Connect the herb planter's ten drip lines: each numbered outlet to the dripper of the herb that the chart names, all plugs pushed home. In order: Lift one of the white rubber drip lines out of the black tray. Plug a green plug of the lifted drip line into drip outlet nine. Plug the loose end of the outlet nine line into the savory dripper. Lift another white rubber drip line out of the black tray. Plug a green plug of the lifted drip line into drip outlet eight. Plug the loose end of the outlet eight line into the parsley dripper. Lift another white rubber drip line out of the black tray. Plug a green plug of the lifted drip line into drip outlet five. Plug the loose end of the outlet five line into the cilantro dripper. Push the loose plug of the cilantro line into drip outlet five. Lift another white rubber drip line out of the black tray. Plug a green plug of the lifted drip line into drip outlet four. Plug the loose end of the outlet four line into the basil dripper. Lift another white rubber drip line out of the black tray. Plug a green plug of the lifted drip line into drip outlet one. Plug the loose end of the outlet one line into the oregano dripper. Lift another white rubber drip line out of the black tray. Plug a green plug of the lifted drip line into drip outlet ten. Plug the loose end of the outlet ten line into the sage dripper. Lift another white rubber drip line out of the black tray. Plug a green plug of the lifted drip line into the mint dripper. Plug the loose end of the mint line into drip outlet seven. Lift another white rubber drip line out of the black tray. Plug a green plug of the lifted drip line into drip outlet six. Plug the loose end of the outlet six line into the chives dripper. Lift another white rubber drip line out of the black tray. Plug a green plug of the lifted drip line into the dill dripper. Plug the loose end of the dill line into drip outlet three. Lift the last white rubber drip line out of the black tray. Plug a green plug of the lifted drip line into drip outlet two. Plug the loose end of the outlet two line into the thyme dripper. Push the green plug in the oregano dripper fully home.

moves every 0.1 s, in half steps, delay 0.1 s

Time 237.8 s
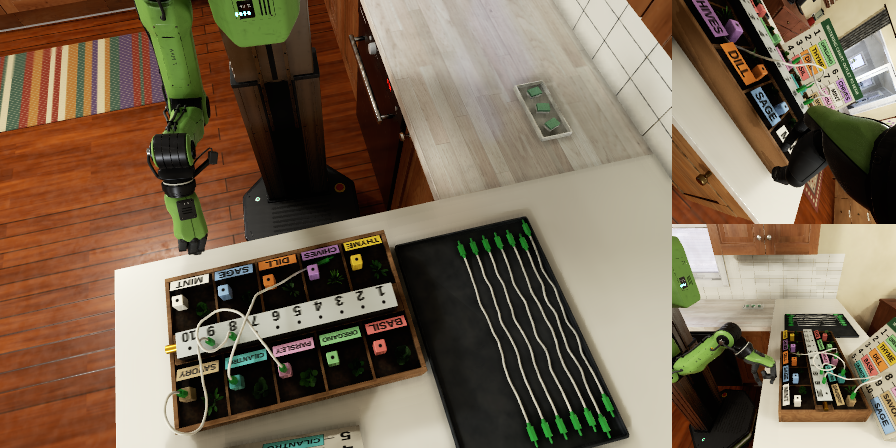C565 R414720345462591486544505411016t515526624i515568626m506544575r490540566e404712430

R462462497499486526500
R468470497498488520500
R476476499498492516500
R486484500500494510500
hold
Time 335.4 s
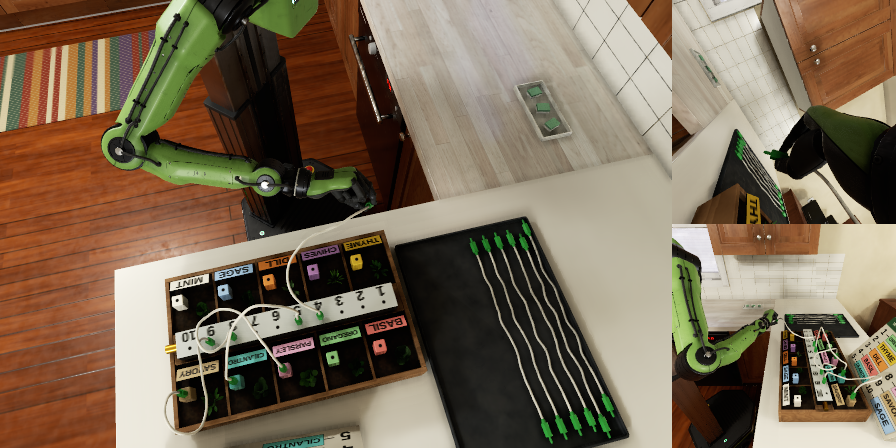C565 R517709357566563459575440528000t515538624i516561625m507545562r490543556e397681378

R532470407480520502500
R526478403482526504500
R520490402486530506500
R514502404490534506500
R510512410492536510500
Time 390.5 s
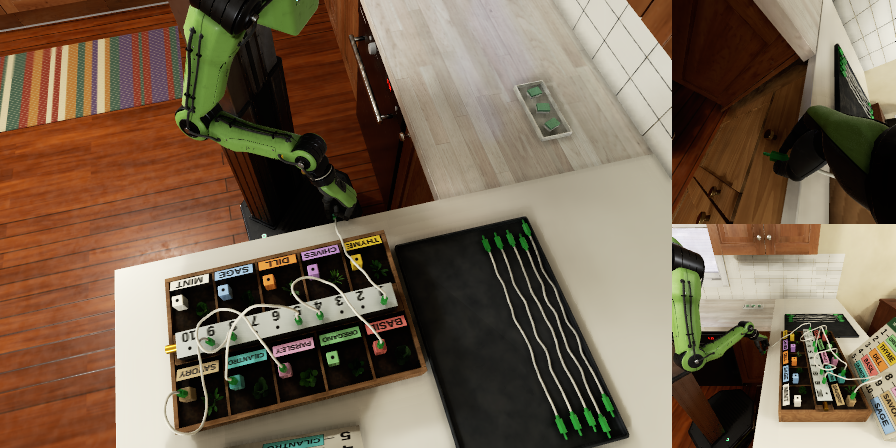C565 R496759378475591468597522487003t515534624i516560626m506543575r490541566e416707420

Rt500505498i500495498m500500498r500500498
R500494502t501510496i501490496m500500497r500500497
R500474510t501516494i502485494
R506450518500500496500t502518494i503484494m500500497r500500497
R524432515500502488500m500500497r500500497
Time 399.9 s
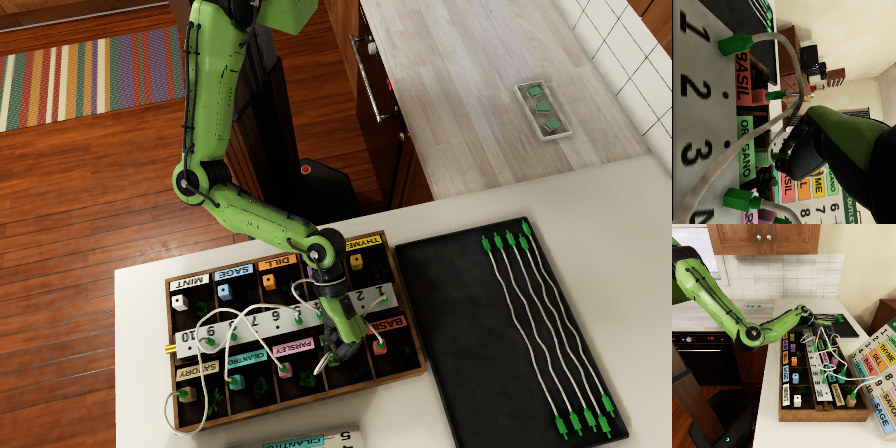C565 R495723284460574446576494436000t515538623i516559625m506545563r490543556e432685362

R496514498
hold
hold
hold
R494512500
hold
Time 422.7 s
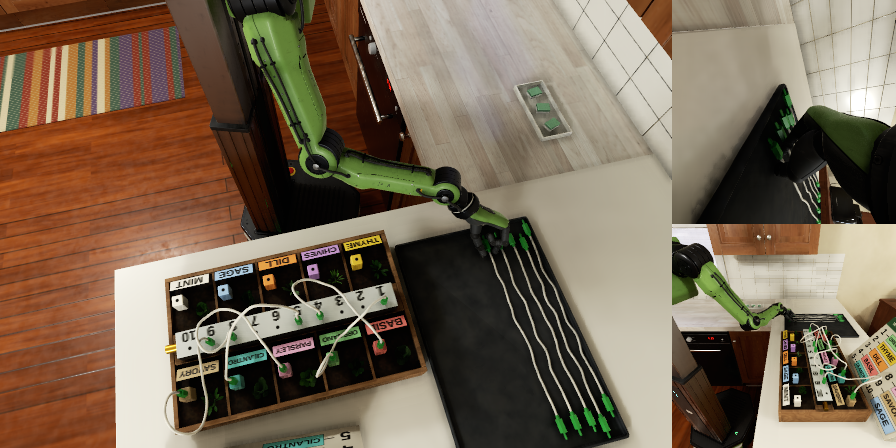C565 R590750348513578438599496516005t513532624i516561625m507543574r490540566e490703390

Rt502505500i500496500
R500502500
Rt502506500i501495500
R500500500t502506500i501494500
Rt501505500i501494500
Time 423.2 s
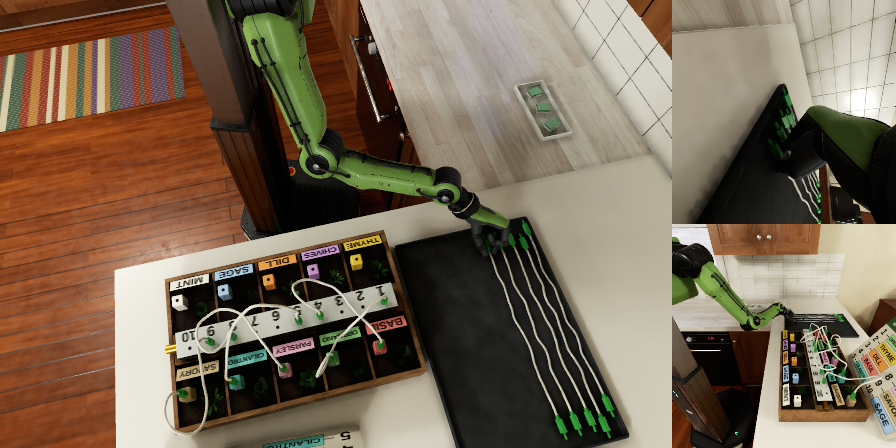C565 R590750348513578438599496516000t514537625i516557626m507543574r490540566e490703390

Rt501505500i501494500
Rt501505498i501493498
Rt502511497i502488496m500500498r500500498
Rt502516495i503484494m500500497r500500497
Ri502486495m500500497
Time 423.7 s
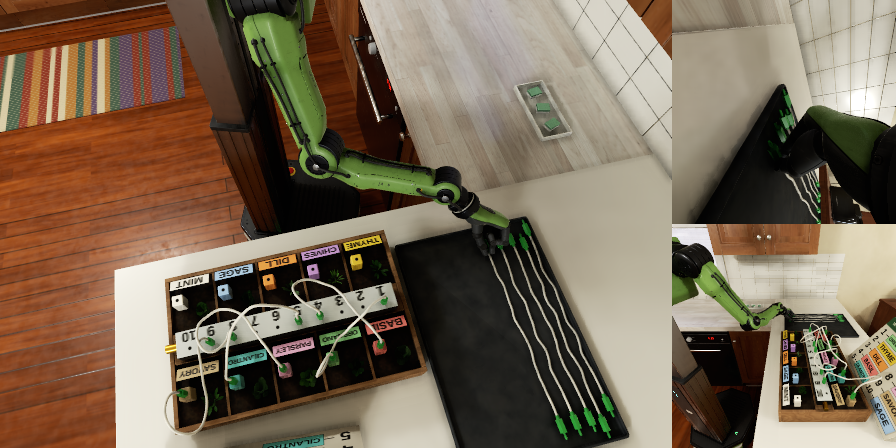C565 R590749348513578438599496516000t514537625i517553626m507544573r490540564e490703390

R500500500m500500497r500500497
R500482502m500500497r500500497
R496462506m500500497
R479458522m500500497r500500497
R457470543502498500500
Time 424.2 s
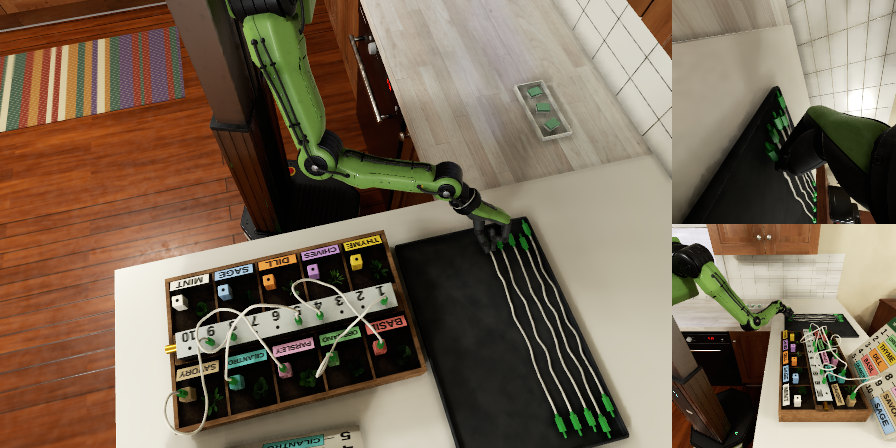C565 R589744350513578438599496515000t514537625i516552626m507544568r490540560e487704389

R443482555504496500500m500500497r500501497
R439488559504496502500
R439494561506496502500m500500497r500501498
R441500561506494502500
R441502559506494502500
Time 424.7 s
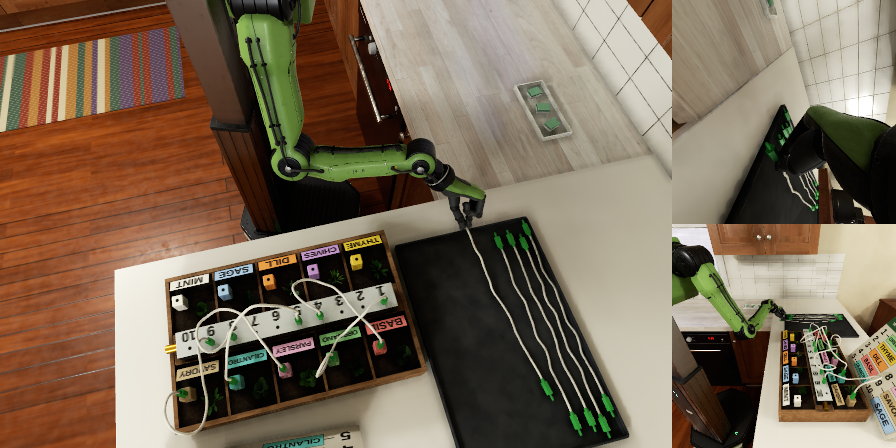C565 R573741366515580442598496520000t514537625i516552626m507544564r490542557e470708392

R439504561508494502500m500501499r500501499
R439506561508494504500
R439508559508494504500
R441512559508494502500
R441516559508494502500
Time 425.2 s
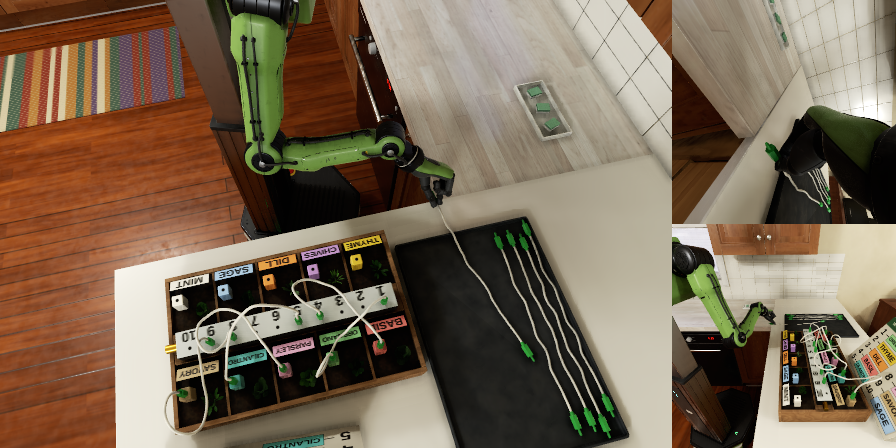C565 R558743382516584449597496525000t514537625i516552626m507545563r490543556e454709398

R441522559508492502500
R443530557508492502500
R447538553508492502500
R451542549506492500500
R459538541506494500500
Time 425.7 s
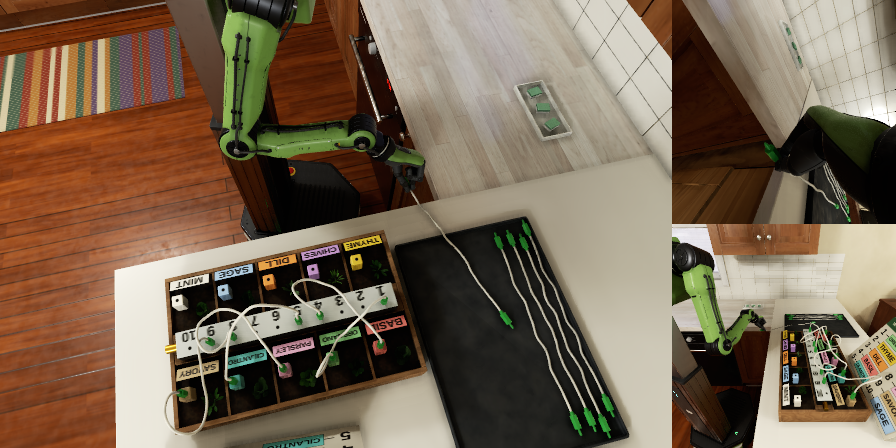C565 R544751396519588456595495531000t514537625i516552626m507545563r490543556e439708409

R467530533504496500500
R480516518
R494506508
hold
hold
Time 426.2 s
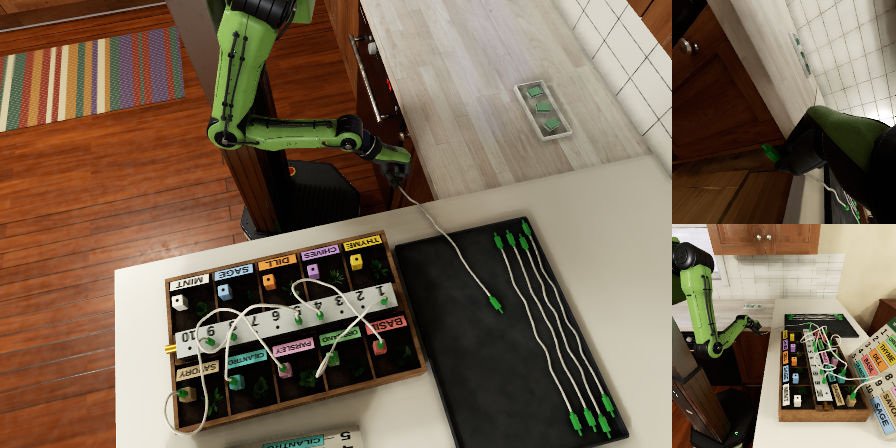C565 R539755401520588458594495533000t514537625i516552626m507545563r490543556e435707414

hold
hold
hold
R500500502
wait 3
Rt502514495i502489496r500500501
Rt502504498i500500499m500499504r500499504
Rt502492499i499512500m500498508r500499505
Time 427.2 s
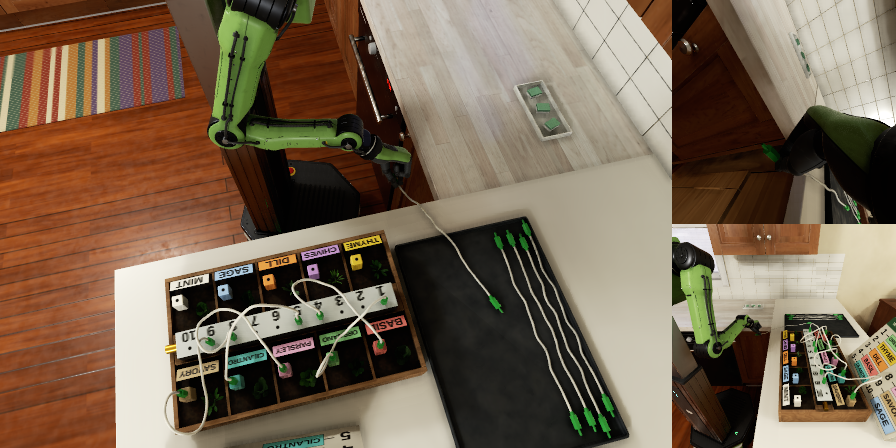C565 R539755401520588458594495533000t514537625i516552626m507544564r490542557e435707414

Rt501488499i498516500m500500507r500497507
Rt501488499i499518498m500500506r500498507
Rt500493500i499509499m500501504r500499505
hold
hold
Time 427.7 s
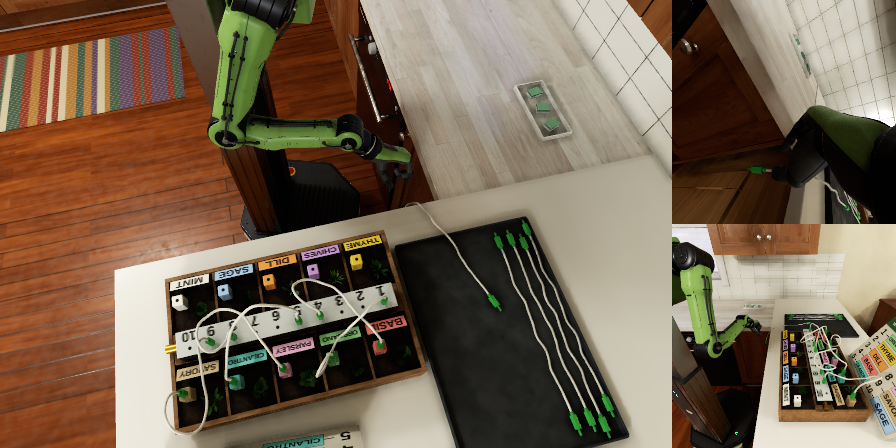C565 R539755401520588458594495533016t515525624i515569625m507544573r490540566e435707414

hold
hold
R506506500502502504500
R514518498504506514500
R522526496507510524500
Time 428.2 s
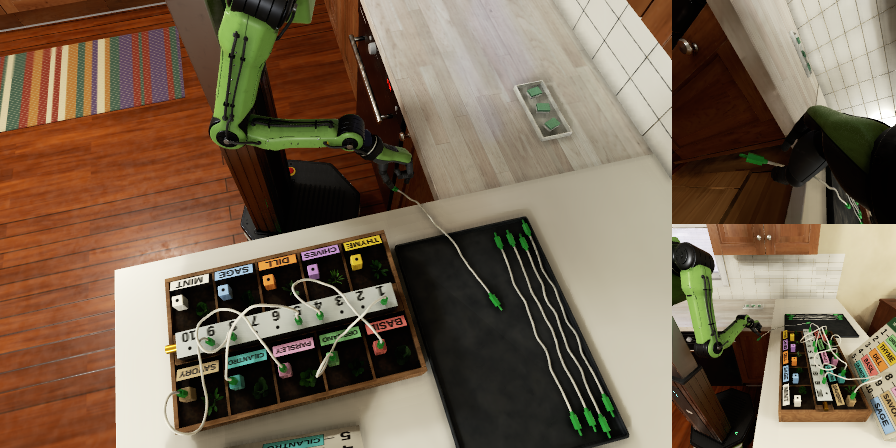C565 R540757401515590458595498531016t515525624i515569625m507544574r490540566e438708414

R526530497509514530500
R526524499509512530500
R524516503509510526500
R518510506506510522500
R514506506506508518500
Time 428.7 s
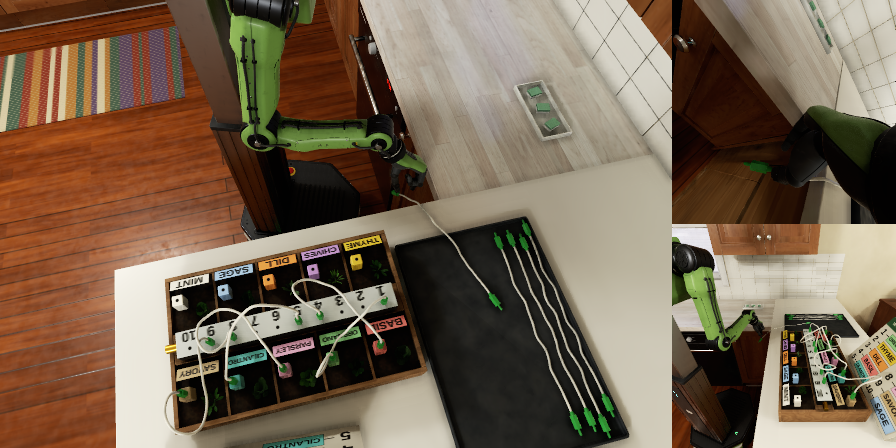C565 R545763401489593465596519522016t515525624i515569625m507544574r490540566e456713416

R510502504504504512500
hold
R500500500500500502500
hold
hold
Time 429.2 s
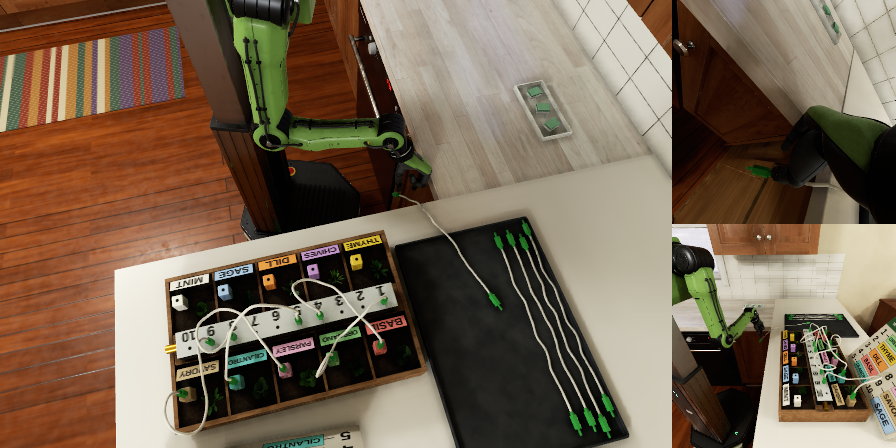C565 R546763401483593467595525520016t515525624i515569625m507544574r490540566e460714416

hold
hold
hold
R488506502502504504500
R476514503502506508500
R474520499502506508500
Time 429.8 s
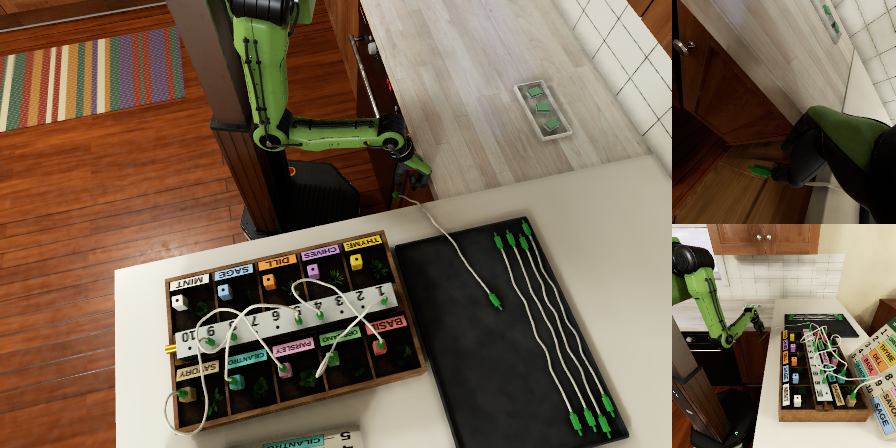C565 R545764402481593468595526519016t515525624i515569625m507544574r490540566e459713416

R480524496
R488524494500502502500
R492522494
R496512496
hold
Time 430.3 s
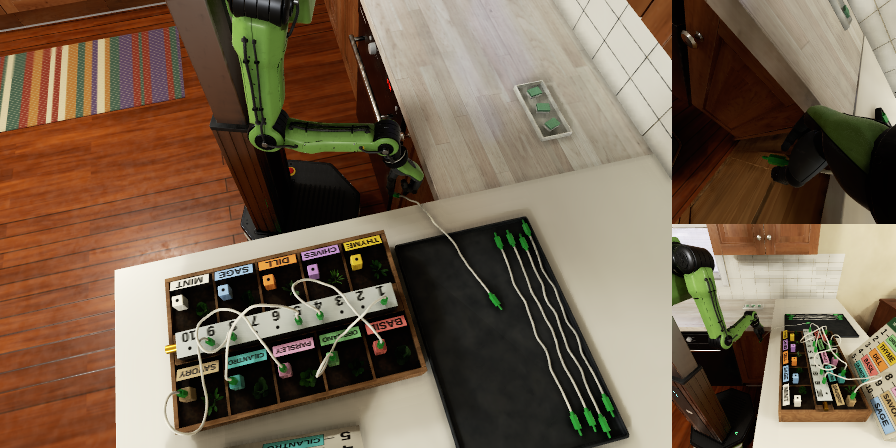C565 R540770401477592469594529517016t515525624i515569625m507544574r490540566e457713416

R500500500500500500500
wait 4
R502500498t500506500i500496500
R502500496
Ri500496500
R500500500500500500500t500504500i500496500
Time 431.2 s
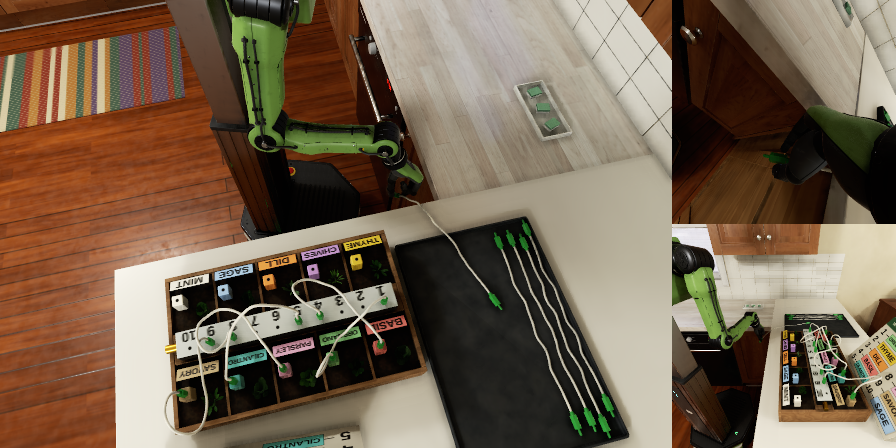C565 R540770400477592469594529516009t515530624i515565625m507544574r490540566e457713415

R500500500t500504500i501496500
Rt500504500i501496500
Rt500504500i501496500
Rt500504500i500496500
R500496500t500503500i500498500
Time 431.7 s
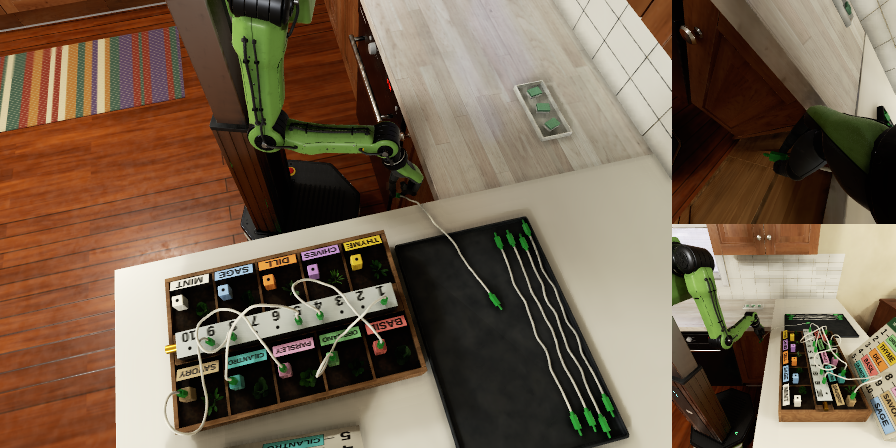C565 R540770400477592469594529516002t515535625i516561626m507544574r490540566e457713415

R504472500t500505498i500495498
R506444498498500500500t501512496i502489496m500500497r500500497
R506418498t502518493i503483493
R502404498498502498500m500500497r500500497
R506396496496502490500i503483494m500500497r500500497
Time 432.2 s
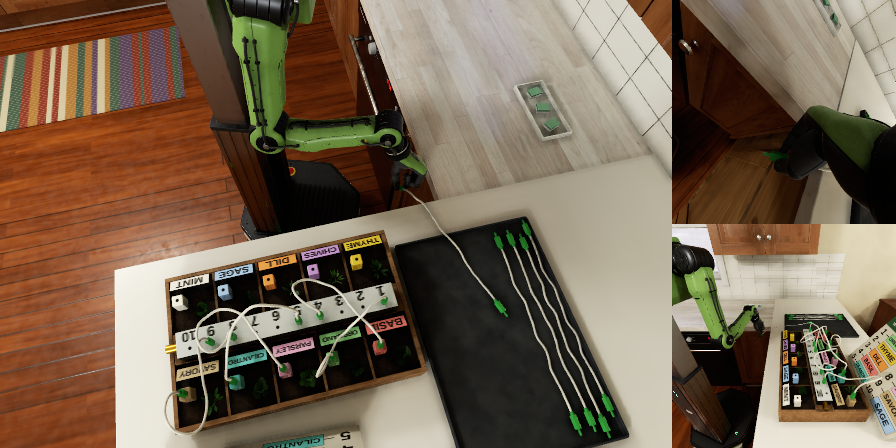C565 R542754400478592467595528515000t515537624i516559625m507544571r490540563e459713413

R510400494494500482500m500500497r500500497
R520418492493498474500m500500497
R528438491493496468500m500500497r500501497
R534452493493494464500
R534458495495494462500m500500497r500501497
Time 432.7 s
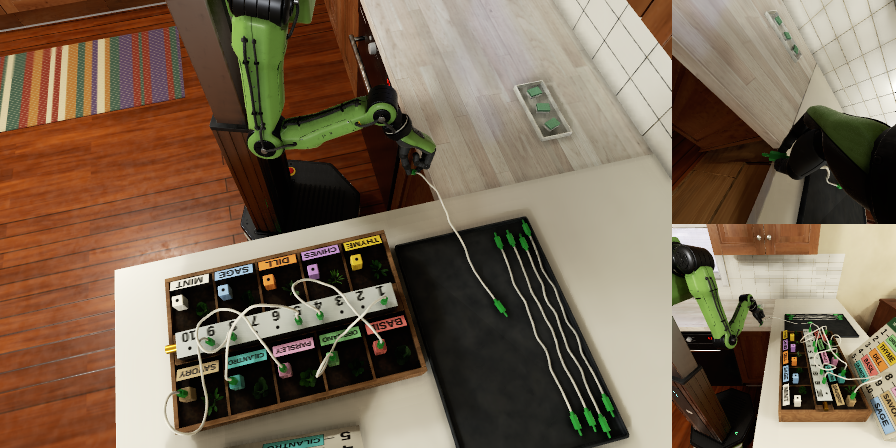C565 R548734398501592462598505517000t515537624i518560625m507544567r490541559e456712409

R532458499497494462500
R530454501497492462500m500500497r500501498
R528450503497490462500
R526446507497490462500
R524444511499490462500m500501499r500501499
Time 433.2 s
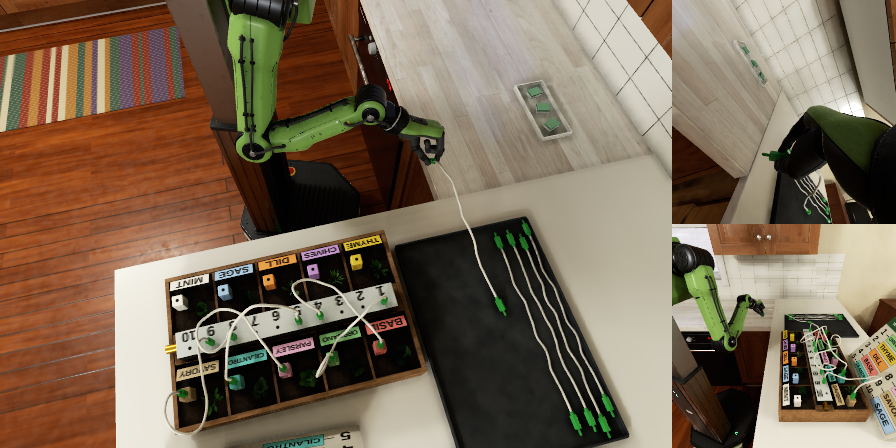C565 R557721398535585460593473524000t515537624i518560625m507544563r490542556e450710406

R522442515499490462500
R520440518499490464500
R520436518499490464500
R518434520499490462500
R516434522499490462500
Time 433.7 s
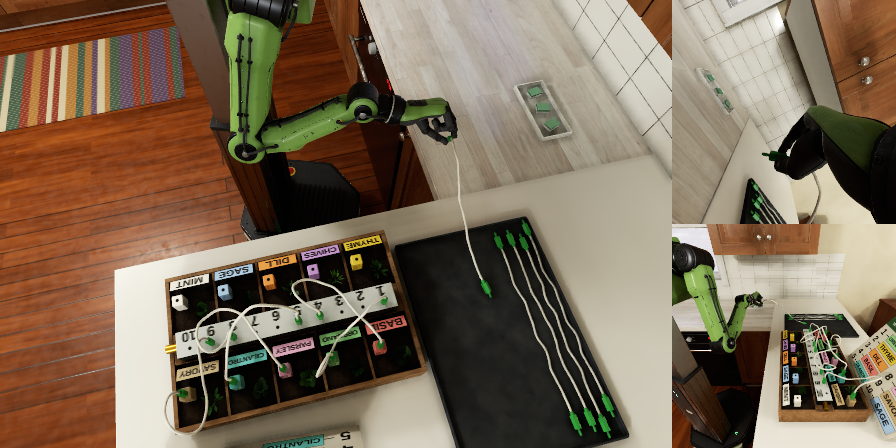C565 R564704403565567464576444532000t515537624i518560625m507545563r490543555e446709405

R514432522499492462500
R514430522499492462500t503516494i501482493
R512428520499494462500
R508428518499496462500
R504428516499496462500
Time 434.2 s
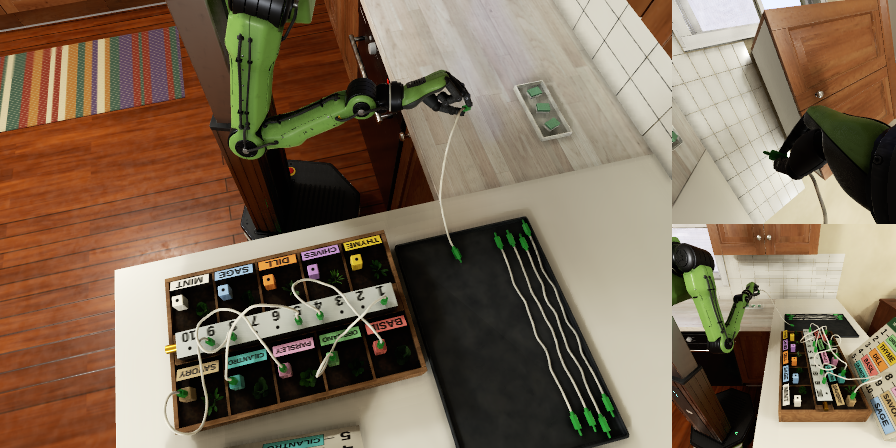C565 R568684408585541468551422537000t517537624i516559625m507545563r490543555e447711410

R500428514497498460500
R496428512497498460500
R492430512499500462500
R482436510499500462500
R472448511499500464500
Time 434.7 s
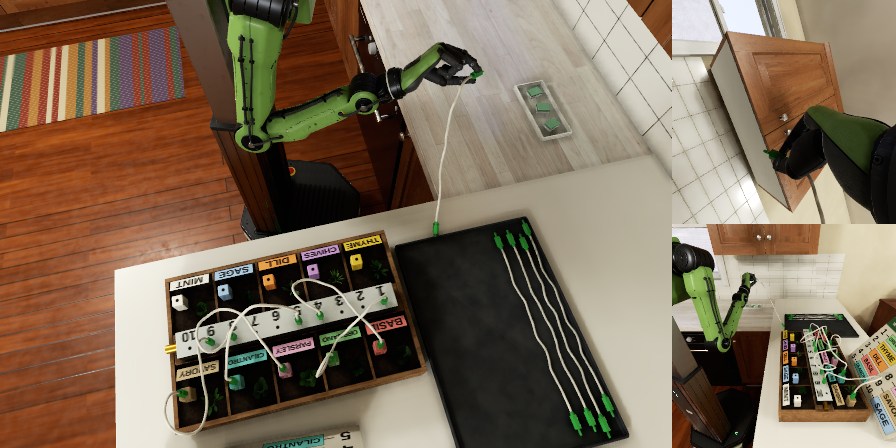C565 R567664411594508468521410539000t518537624i516559625m507545562r490543555e450712416

R454492511499500478500t499517494
R440536509500500494500
R440570509498498512500
R448586507499498524500
R452590505501498530500
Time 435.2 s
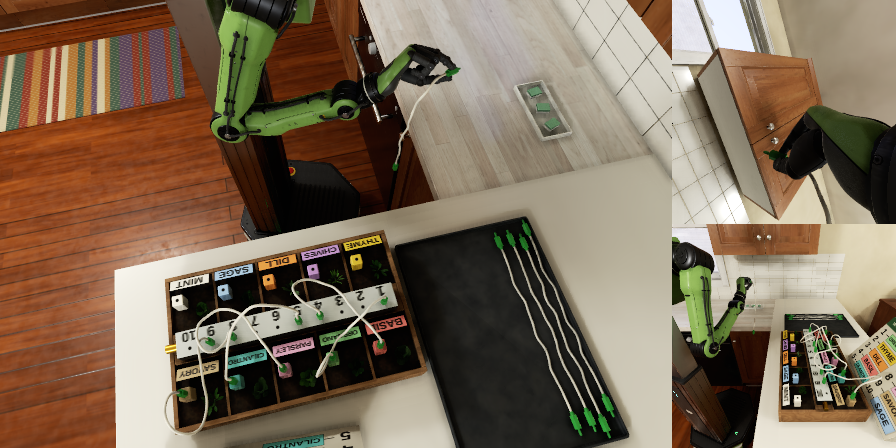C565 R553674414595507469520410540000t517537624i516559625m507545562r490543555e431706419

R452584505501496530500
R456570507501496526500
R462552505501498522500
R478528503
R492510502
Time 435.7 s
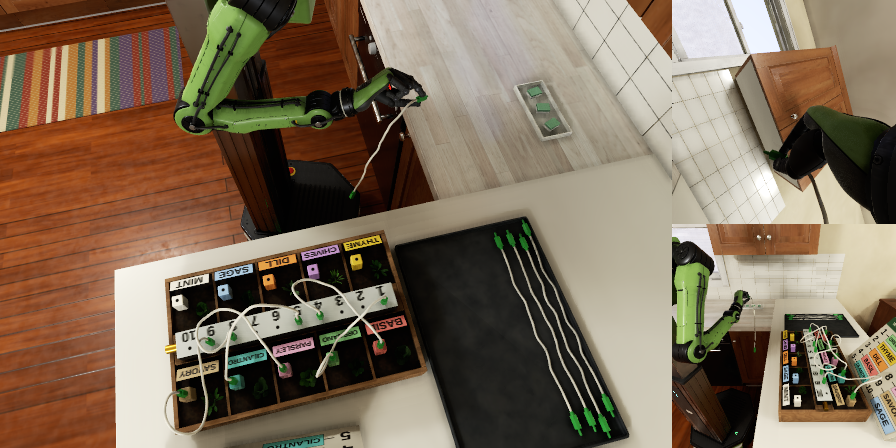C565 R543691415592526471537416540000t517537624i516559625m507545562r490543555e417697418

R502502500500500502500
Rt499516494
hold
hold
hold
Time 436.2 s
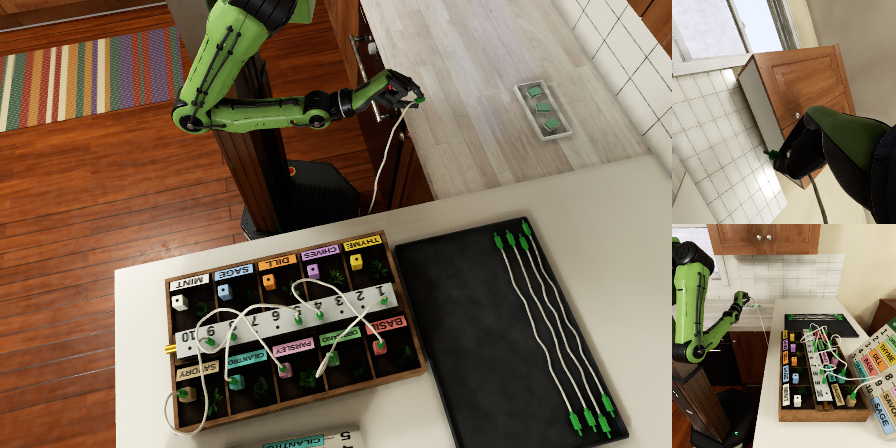C565 R543691415592527471537416539000t517537624i516559625m507545562r490543555e417697418

hold
hold
hold
hold
hold
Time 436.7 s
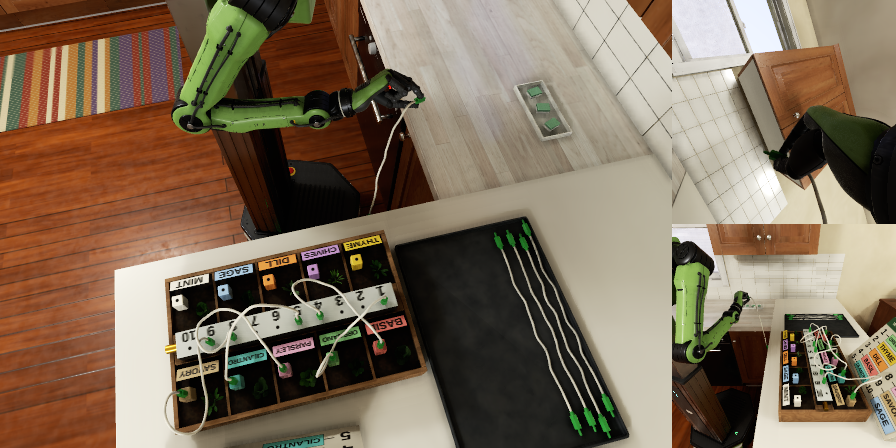C565 R543691415592527471537416539000t517537624i516559625m507545562r490543555e417697418

Rt498516494
hold
hold
hold
hold
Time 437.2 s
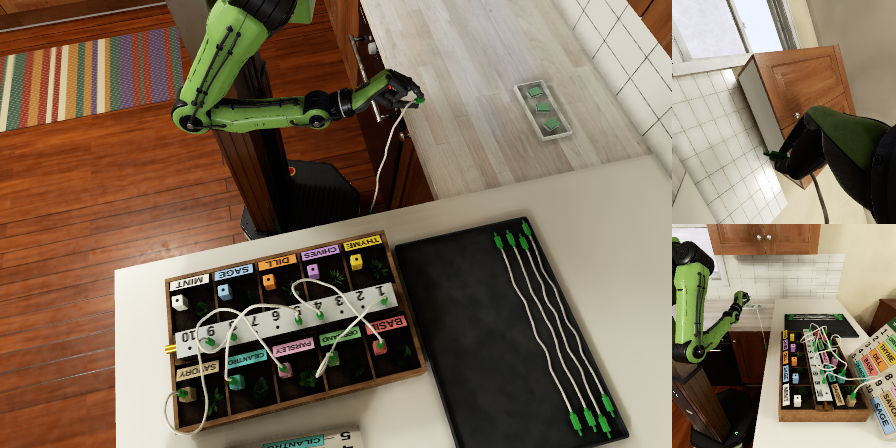C565 R543691415592527471537416539000t515537624i516559625m507545562r490543555e417697418

hold
hold
hold
hold
hold
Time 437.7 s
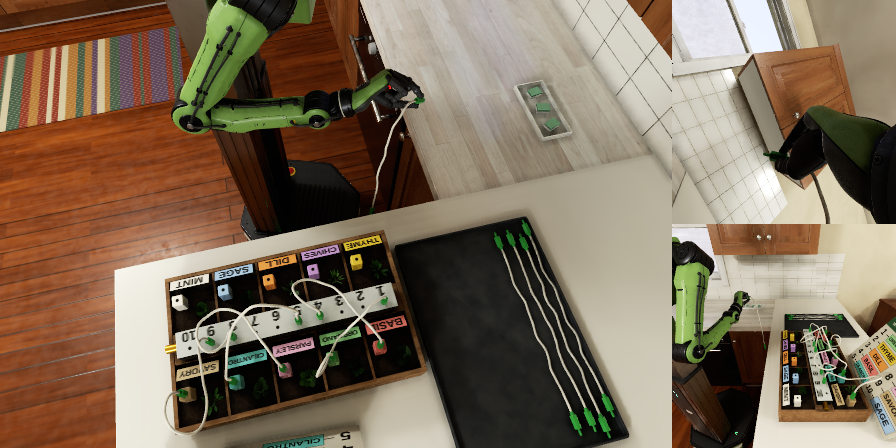C565 R543691415592527471537416539000t514537624i516559625m507545562r490543555e417697418

hold
hold
hold
hold
hold
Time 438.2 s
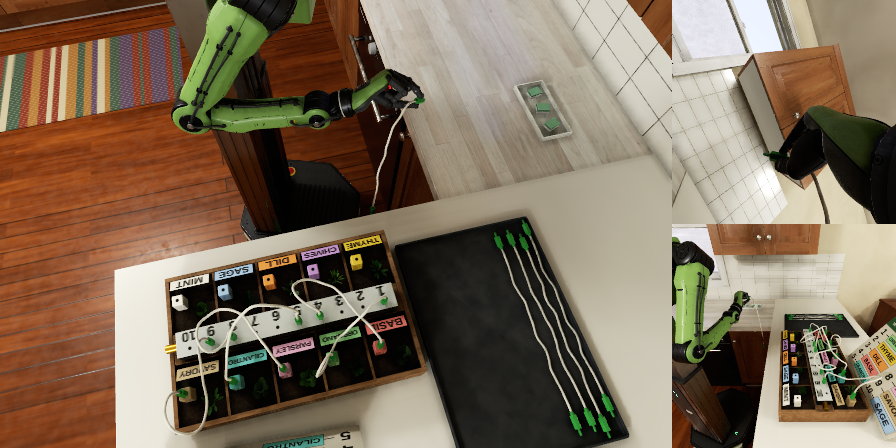C565 R543691415592527471537416539000t514537624i516559625m507545562r490543555e417697418

hold
hold
hold
hold
hold
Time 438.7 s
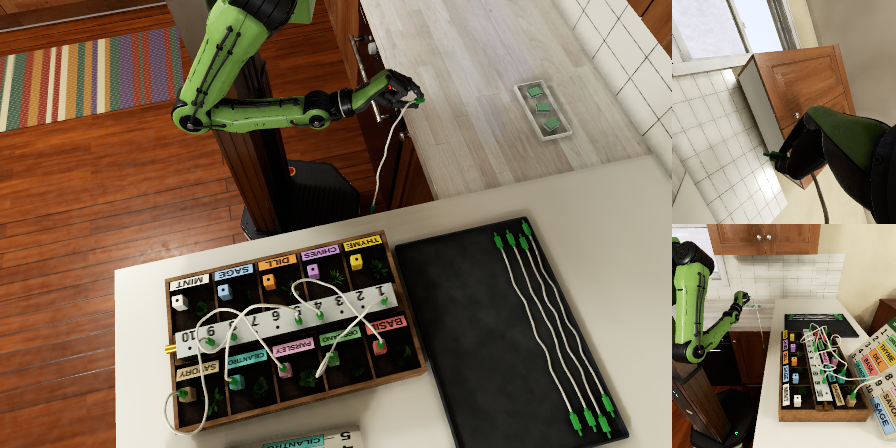C565 R543691415592527471537416539000t514537624i516559625m507545562r490543555e417697418

hold
Rt501516494
hold
hold
hold
